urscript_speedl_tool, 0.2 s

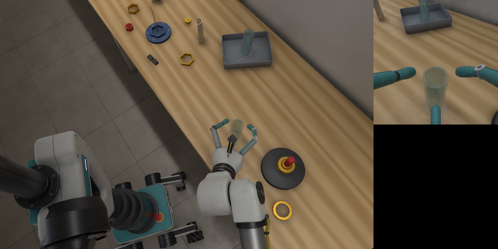R 77 766 296, 25 58 78, 74 41 -54, 67, tips 0 -40 199, 35 20 200, -35 20 199. Base. Camera 881, -10 92 38, 99 11 0

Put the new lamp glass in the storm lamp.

speedl(in_tool([-0.041, 0.024, 0.056, -0.01, -0.02, -0.01]), a=5)
rq_move(162)
set_thumb([0.000, 0.016, 0.000])
set_index([-0.013, -0.007, 0.000])
set_middle([0.009, -0.004, 0.000])
set_base([0.000, 0.000, 0.00])
